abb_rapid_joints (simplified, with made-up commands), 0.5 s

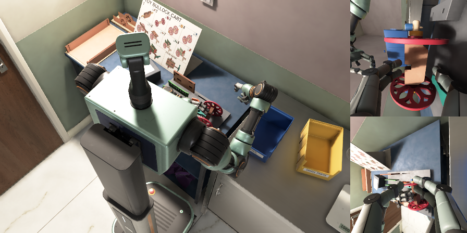R joints 19 10 109 42 -99 119, 553 -158 258, 36 53 -77, -9 -80 -59, 19, tips 0 -18 145, 12 17 147, -12 18 147. L joints 14 -4 52 86 -82 -115, 473 -36 87, 9 -99 -5, 3 6 -100, 64, tips 0 60 145, 12 -22 146, -12 -21 146. Torso joints 829. Base. Camera -346 -388 1367, 47 31 -83, 55 -83 0
T_ROB_R: MoveAbsJ [18.8,10.0,109.4,42.2,-99.2,118.9], v10, fine, tool0;
T_ROB_R: g_MoveTo 18.8;
T_ROB_R: Set_thumb [0.0,-18.4,145.5];
T_ROB_R: Set_index [11.5,17.3,146.8];
T_ROB_R: Set_middle [-11.5,17.8,146.7];
T_ROB_L: MoveAbsJ [13.7,-4.2,52.5,85.8,-81.6,-115.5], v10, fine, tool0;
T_ROB_L: g_MoveTo 64.3;
T_ROB_L: Set_thumb [0.0,59.9,145.4];
T_ROB_L: Set_index [11.5,-21.7,146.2];
T_ROB_L: Set_middle [-11.5,-21.4,146.1];
Set_torso [829.2];
Set_base [0.0,0.0,0.0];

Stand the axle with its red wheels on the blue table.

T_ROB_R: MoveAbsJ [18.7,10.0,109.6,42.3,-99.2,118.9], v10, fine, tool0;
T_ROB_R: g_MoveTo 18.6;
T_ROB_R: Set_thumb [0.0,-18.2,145.7];
T_ROB_R: Set_index [11.5,17.2,146.9];
T_ROB_R: Set_middle [-11.5,17.5,146.7];
T_ROB_L: MoveAbsJ [6.4,2.8,76.6,81.6,-89.2,-105.1], v200, fine, tool0;
T_ROB_L: g_MoveTo 67.3;
T_ROB_L: Set_thumb [0.0,61.2,145.4];
T_ROB_L: Set_index [11.5,-22.3,145.6];
T_ROB_L: Set_middle [-11.5,-21.9,145.6];
Set_base [-0.1,-0.1,0.0];
